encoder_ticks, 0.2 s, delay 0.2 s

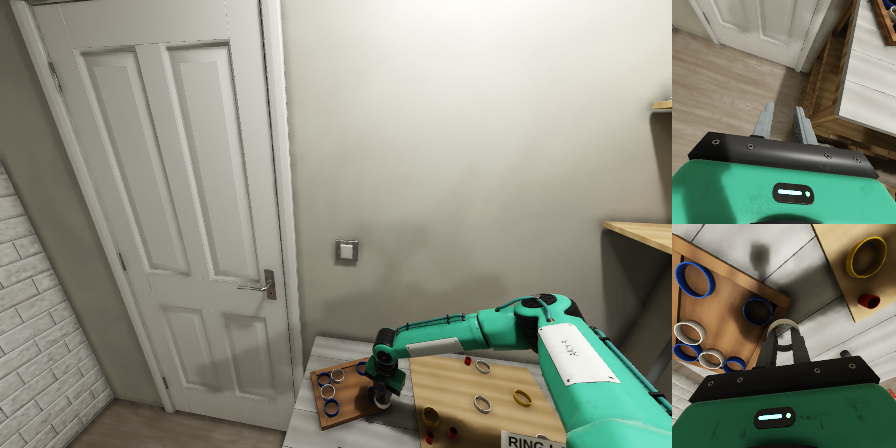R joints 73 56 -110 93 77 -58 102, 538 -378 842, -1 0 -100, -86 -51 1, 20. L joints 38 58 -92 125 -6 -52 76, 434 189 863, 63 -27 -73, -40 -91 -1, 30. Torso joints 773. Base. Camera 140 -39 1604, 85 -38 -35, -41 -91 0
2880,2685,796,3106,2923,1394,3209,20,2480,2706,998,3469,1975,1460,2908,30,773,0,0,2048

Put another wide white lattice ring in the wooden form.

2880,2548,809,3020,2940,1371,3214,24,2480,2706,998,3470,1974,1459,2908,30,773,0,0,2048
